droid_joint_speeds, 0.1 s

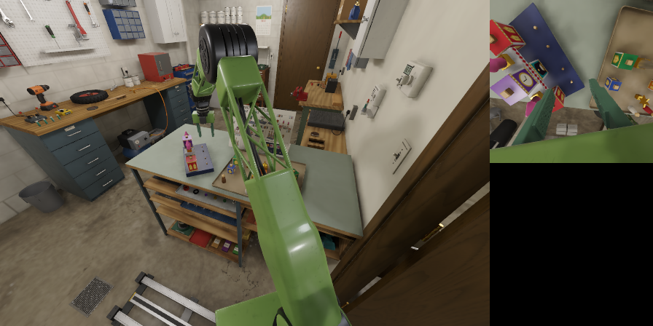R joints -11 40 81 0 59 23, 944 165 197, 0 0 -100, -21 -98 0, 61. Torso joints 637. Base. Head -14 38. Camera 24 173 691, 76 -20 -61, -25 -97 0

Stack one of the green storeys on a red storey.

[0.23, -0.11, 0.38, 0.01, -0.27, 0.34, 0.41, 0.000, 0.000, 0.000, 0.00, 0.00, 0.00]
